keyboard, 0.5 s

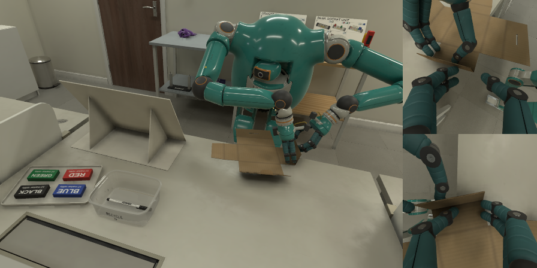R 366 573 728, 33 94 -11, -22 -4 -98, 40, tips 0 -29 146, 12 28 147, -12 27 146. L 412 564 796, -68 72 -12, -17 0 99, 40, tips 0 29 146, 12 -28 146, -12 -28 146. Base. Camera 1345, 2 56 83, 100 -4 0

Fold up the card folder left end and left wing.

R> r2 L> d19 f24 s1 k1 q9 j6 x1
